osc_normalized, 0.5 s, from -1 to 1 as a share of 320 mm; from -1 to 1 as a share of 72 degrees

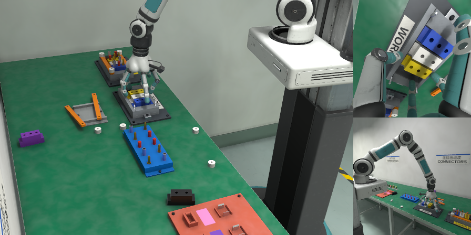R 524 -256 56, 6 2 -100, 97 -24 5, 80, tips 0 -45 146, 110 -36 130, 33 46 147, -25 34 146, -111 -36 129. Base. Camera 797 1233 884, -23 -81 -53, -97 26 3

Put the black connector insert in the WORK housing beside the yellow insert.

[-0.003, 0.063, 0.098, 0.000, 0.000, -0.007, -0.01, 0.000, 0.000, 0.000, 0.000, 0.000, 0.000, 0.000, 0.000, 0.000, 0.000, 0.000, 0.000, 0.000, 0.000, 0.000, 0.000, 0.000, 0.000]
